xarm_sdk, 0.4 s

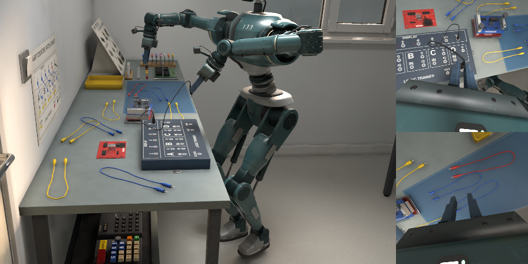R 384 -430 185, 13 -9 -99, -57 -82 0, 26. L 438 165 196, 42 -42 -80, -71 -71 0, 10. Base. Camera 1217 1537 628, -47 -80 -36, -87 49 4
right.set_servo_cartesian([384.1, -429.9, 185.3, 179.8, -9.0, -34.8])
right.set_gripper_position(198)
left.set_servo_cartesian([438.0, 164.9, 195.7, 179.9, -36.6, -44.8])
left.set_gripper_position(75)
base.move(0.0, 0.0, 0.0)

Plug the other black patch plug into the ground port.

right.set_servo_cartesian([384.2, -429.7, 185.4, 179.9, -9.0, -34.8])
left.set_servo_cartesian([438.2, 165.1, 195.5, 179.9, -36.6, -44.8])
left.set_gripper_position(2)
base.move(-2.8, -48.3, 5.7)
